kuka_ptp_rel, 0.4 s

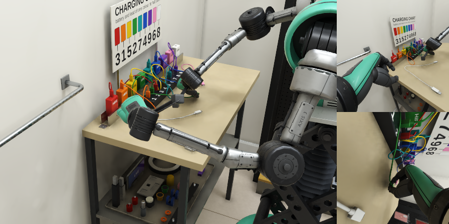R joints 70 14 -104 75 34 -109 79, 467 -162 20, -31 -65 -70, 90 -43 0, 0, tips 15 37 124, 16 54 125, 7 45 63, -10 42 56, -22 42 51. L joints 7 29 22 96 90 -82 -36, 456 304 162, 7 -62 -78, -79 45 -42, 8, tips 15 -31 125, 15 -64 125, 6 -44 74, -10 -40 66, -21 -39 60. Torso joints 309. Base. Camera 23 1179 744, 33 -80 -50, -92 -40 4

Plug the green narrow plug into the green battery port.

R: PTP_REL {A1 -0.36, A2 0.38, A3 1.20, A4 -3.22, A5 1.05, A6 -0.32, A7 -0.36}
